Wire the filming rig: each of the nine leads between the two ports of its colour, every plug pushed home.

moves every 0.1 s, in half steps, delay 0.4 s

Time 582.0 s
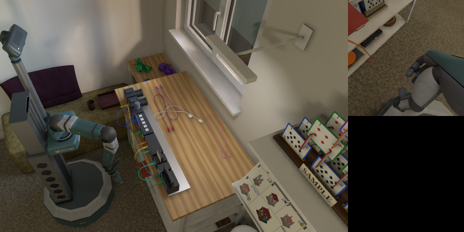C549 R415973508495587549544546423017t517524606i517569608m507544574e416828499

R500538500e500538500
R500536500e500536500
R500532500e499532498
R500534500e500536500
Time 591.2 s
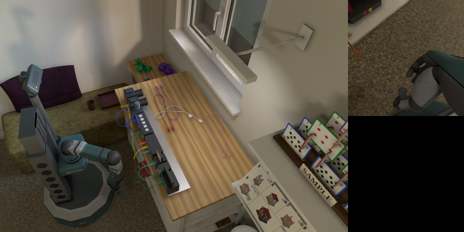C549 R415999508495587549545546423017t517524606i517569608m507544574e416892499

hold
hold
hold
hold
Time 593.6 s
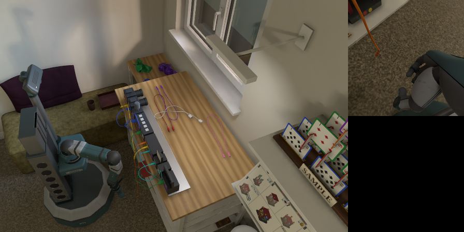C549 R415999508495587549545546423017t517524606i517569608m507544574e416892499

hold
hold
hold
hold
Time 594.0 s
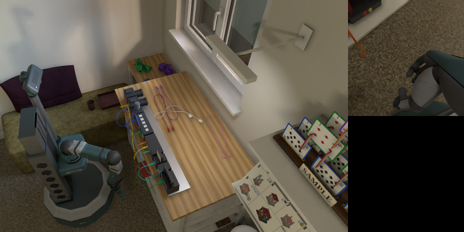C549 R415999508495587549545546423017t517524606i517569608m507544574e416892499

hold
hold
hold
hold
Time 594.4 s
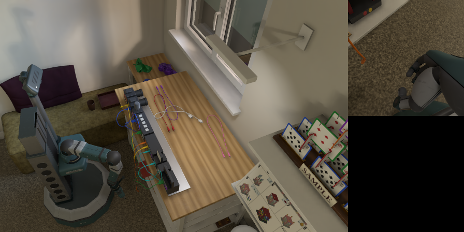C549 R415999508495587549544546423017t517524606i517569608m507544574e416892499

hold
hold
hold
hold
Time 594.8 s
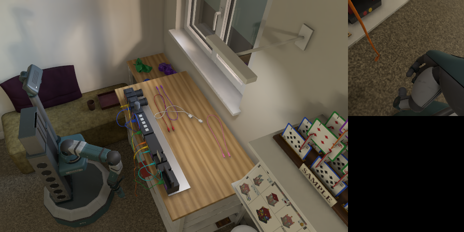C549 R415999508495587549545546423017t517524606i517569608m507544574e416892499

hold
hold
hold
hold
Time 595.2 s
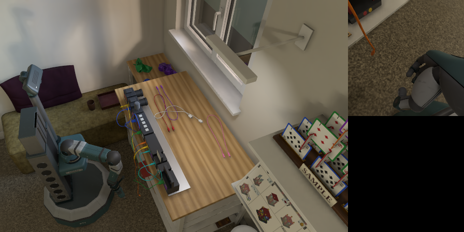C549 R415999508495587549545546423017t517524606i517569608m507544574e416892499

hold
hold
hold
hold
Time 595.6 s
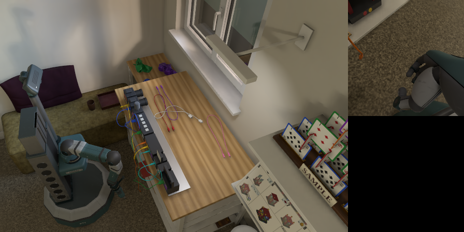C549 R415999508495587549545546423017t517524606i517569608m507544574e416892499

hold
hold
hold
hold
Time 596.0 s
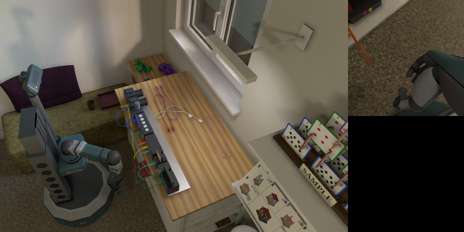C549 R415999508495587549545546423017t517524606i517569608m507544574e416892499

hold
hold
hold
hold
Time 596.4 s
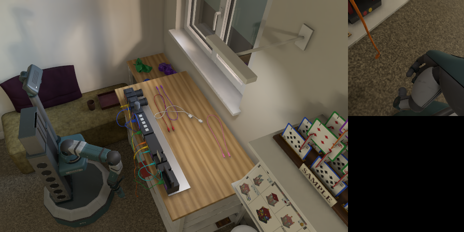C549 R415999508495587549544546423017t517524606i517569608m507544574e416892499

hold
hold
hold
hold
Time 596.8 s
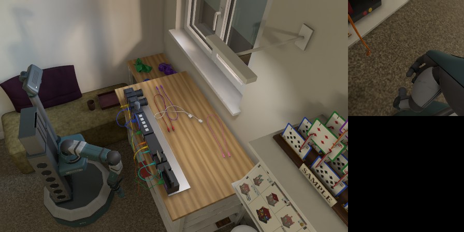C549 R415999508495587549544546423017t517524606i517569608m507544574e416892499

hold
hold
hold
hold
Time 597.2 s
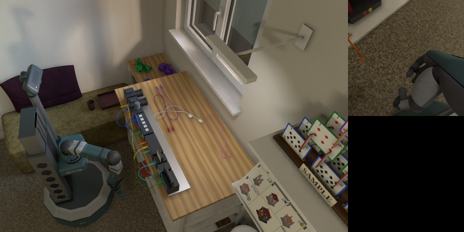C549 R415999508495587549545546423017t517524606i517569608m507544574e416892499

hold
hold
hold
hold
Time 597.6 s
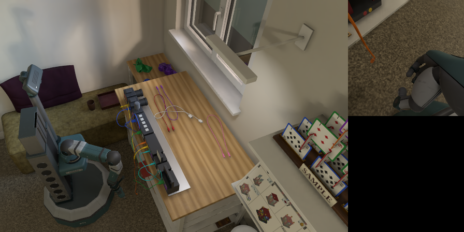C549 R415999508495587549545546423017t517524606i517569608m507544574e416892499

hold
hold
hold
hold
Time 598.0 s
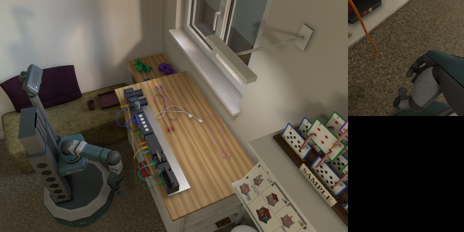C549 R415999508495587549545546423017t517524606i517569608m507544574e416892499

hold
hold
hold
hold
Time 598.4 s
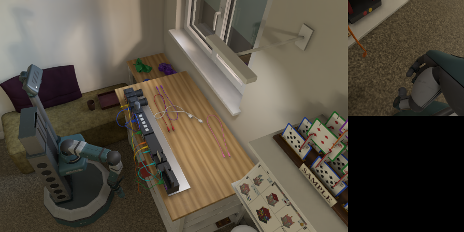C549 R415999508495587549545546423017t517524606i517569608m507544574e416892499

hold
hold
hold
hold
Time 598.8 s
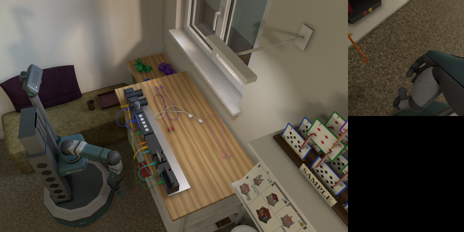C549 R415999508495587549544546423017t517524606i517569608m507544574e416892499

hold
hold
hold
hold
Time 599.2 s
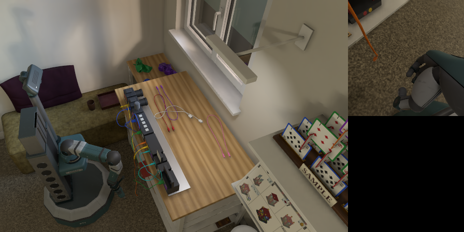C549 R415999508495587549545546423017t517524606i517569608m507544574e416892499

hold
hold
hold
hold
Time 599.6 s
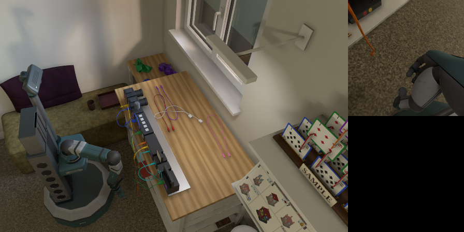C549 R415999508495587549545546423017t517524606i517569608m507544574e416892499

hold
hold
hold
hold
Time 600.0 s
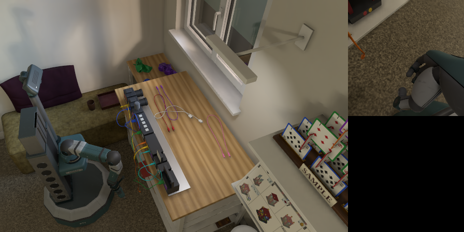C549 R415999508495587549545546423017t517524606i517569608m507544574e416892499

hold
hold
hold
hold
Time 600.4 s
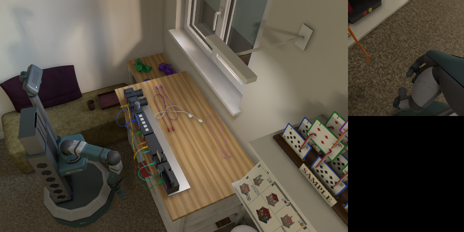C549 R415999508495587549545546423017t517524606i517569608m507544574e416892499

hold
hold
hold
hold
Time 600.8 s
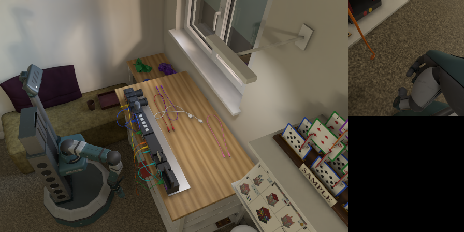C549 R415999508495587549544546423017t517524606i517569608m507544574e416892499

hold
hold
hold
hold
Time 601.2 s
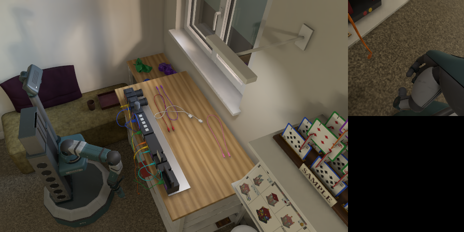C549 R415999508495587549545546423017t517524606i517569608m507544574e416892499

hold
hold
hold
hold
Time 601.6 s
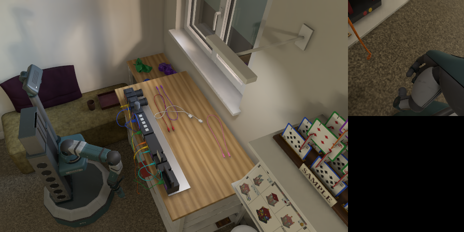C549 R415999508495587549545546423017t517524606i517569608m507544574e416892499

hold
R504500502 B499500500
R510500502 B496500500
R517500504 B492500500
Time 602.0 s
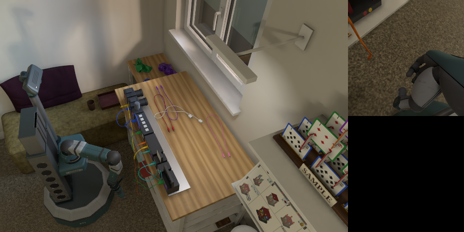C549 R415999508495587549545546423017t517524606i517569608m507544574e416892499

R521498506 B489500500
R522498507502500499500 B488500500
R521500506 B488500500
R515500505 B490500500
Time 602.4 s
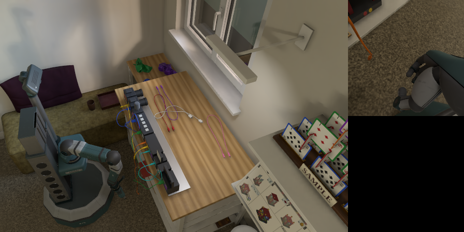C549 R415999508495587549545546423017t517524606i517569608m507544574e415892499

R511500504 B493500500
hold
hold
hold
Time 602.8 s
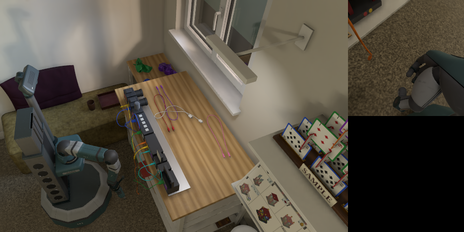C549 R415999508496587550545546424017t517524606i517569608m507544574e411891500

B496500500
B486500500
B476500500
B476500500
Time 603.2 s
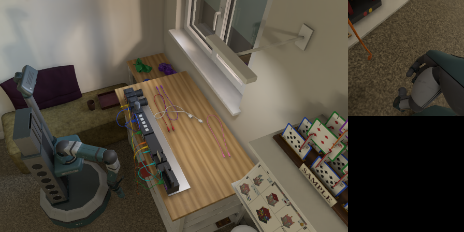C549 R414999508496586550545547424017t517524606i517569608m507544574e410891500

B486500500
hold
hold
hold
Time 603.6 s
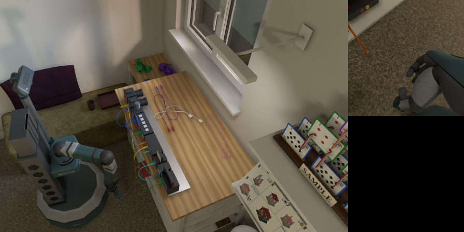C549 R408999506496586550545547424017t517524606i517569608m507544574e405891498

hold
hold
R500498500
Re498498501
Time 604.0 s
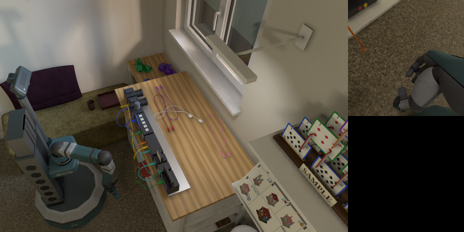C549 R406999506496586550545546424017t517524606i517569608m507544574e401891497

Re497498500
Re496498501
Re494498502
Re494498502
Re494498502
Re493500504
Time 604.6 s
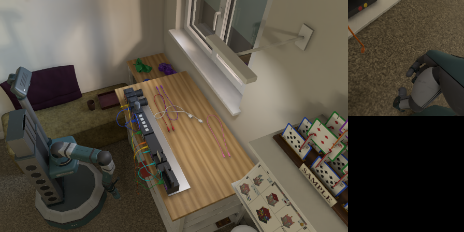C549 R406999506496586550545547424017t517524606i517569608m507544574e401891497

Re491500502
R500502500e494500502
Re497502503
R501500502
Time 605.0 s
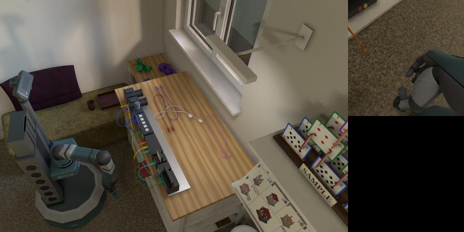C549 R406999505496586550545546424017t517524606i517569608m507544574e400891498

hold
hold
hold
R507508502499502493500
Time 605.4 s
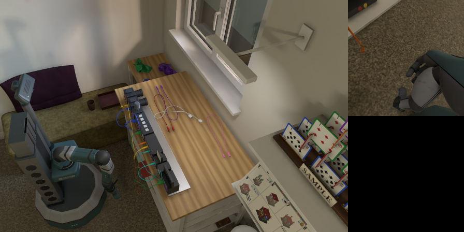C549 R406999505496586550545546424017t517524606i517569608m507544574e398891498

R518518505498506486500
R531532510499510474500
R543544513500514463500
R550552515501516456500
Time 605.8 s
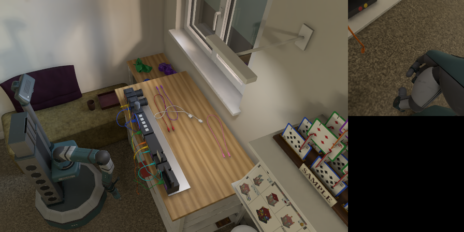C549 R406999506496586550545546423017t517524606i517569608m507544574e398890498

R554552516504516454500
R554550516507516454500
R553546515509514455500
R552540513511512458500
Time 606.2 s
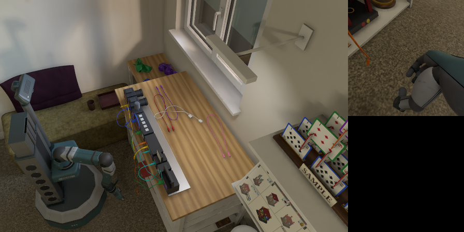C549 R415999508519585549547536420017t517524606i517569608m507544574e401901500

R542530511509508468500
R522516504505504482500
R507504499
hold
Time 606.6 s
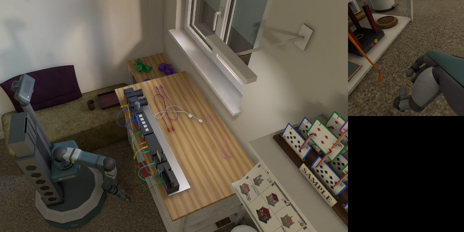C549 R427999511550571550549525416017t517524606i517569608m507544574e403923505

hold
R504502502t500504500i500496500
R507506505500500497500t500501499i500498499
R512510508502500493500t500504500i500496500
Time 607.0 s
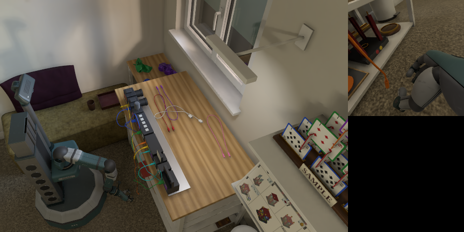C549 R432999513559563551549522416017t517524606i517569608m507544574e401933507

R519514510502500493500t500500499i500499500
R523516511503500492500t500502499i500497499m500500498
R523516511502500490500t500499500i500499500m499500500
R523516511502498490500t500501500i500497499m500500499
R525516513504500489500t500500501i500500501m500500501
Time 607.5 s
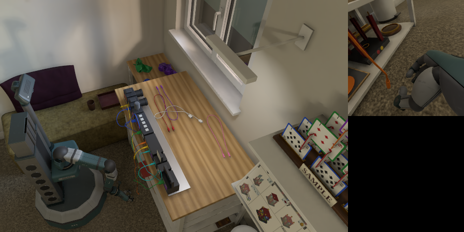C549 R434999513560561551550522416014t517527606i517567607m507544574e401935508

R525516513504500489500t500503500i500498500m500500499
R526516512503500492500t501501501i500501501m500500501
R523516511503500492500
R519514510503500492500
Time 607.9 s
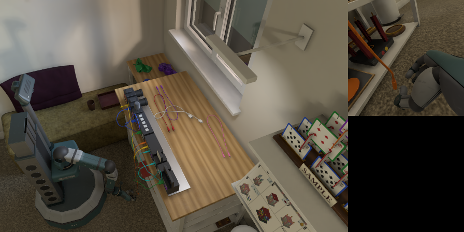C549 R439999516564556553552520417012t517528606i518564607m506544573e400941511

R515510508502500493500
R510508505502500496500
R504504502
hold
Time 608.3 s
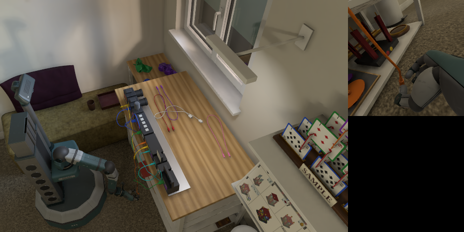C549 R445999519567550555554519418010t518529607i518564608m506544573e397948513

hold
Rt500501499i500498499
R498500501t500504498i501496498m500500498
Rt500501499i500499499m500500501
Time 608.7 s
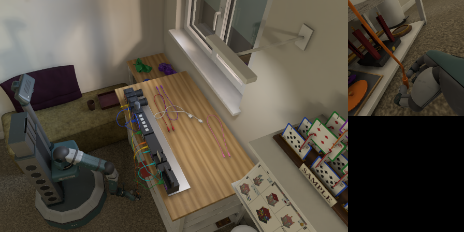C549 R447999520569546556554518418010t518529607i518565608m506544574e396951514

Rt500503499i500498499m500500499
Rt500501501i500500501m500500501
Rt499500500i500499500
Rt500502499i500497499m500500497
Rt499500500i500499500m500500501
